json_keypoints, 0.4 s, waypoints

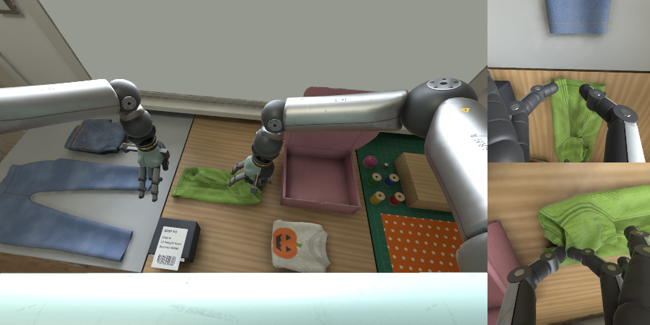R 478 -34 72, 2 12 -99, 16 98 13, 0, tips 0 -12 143, 23 78 145, 0 5 143, -23 77 145. L 504 279 92, -6 2 -100, 98 -20 -6, 28, tips 0 23 145, 23 -100 131, 0 -22 147, -23 -102 129. Base. Head 0 57. Camera 126 1 748, 54 0 -84, 0 -100 0
{"right": {"points": [474.8, -48.6, 191.5, 475.9, -43.6, 71.2, 479.1, -24.0, 73.7], "thumb": [0.0, -12.0, 143.3], "index": [23.0, 78.1, 145.1], "middle": [0.0, 4.9, 143.0], "ring": [-23.0, 77.4, 145.0]}, "left": {"points": [511.5, 277.6, 211.8, 527.4, 274.6, 90.5, 480.8, 284.4, 93.6], "thumb": [0.0, 23.5, 144.9], "index": [23.0, -100.4, 131.1], "middle": [0.0, -22.0, 146.6], "ring": [-23.0, -102.2, 129.2]}, "base": [0.0, 0.0, 0.000], "head": [-0.001, 0.999]}

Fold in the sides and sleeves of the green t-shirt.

{"right": {"points": [475.5, -44.2, 197.6, 476.7, -38.8, 77.3, 480.0, -19.2, 79.9], "thumb": [0.0, 1.6, 137.0], "index": [23.0, 78.0, 144.9], "middle": [0.0, -11.4, 134.7], "ring": [-23.0, 78.0, 145.1]}, "left": {"points": [512.5, 283.4, 214.6, 528.5, 280.4, 93.4, 481.7, 290.1, 96.4], "thumb": [0.0, 23.6, 144.8], "index": [23.0, -102.8, 128.9], "middle": [0.0, -21.5, 146.5], "ring": [-23.0, -102.5, 129.0]}, "base": [0.1, 0.0, 0.000]}
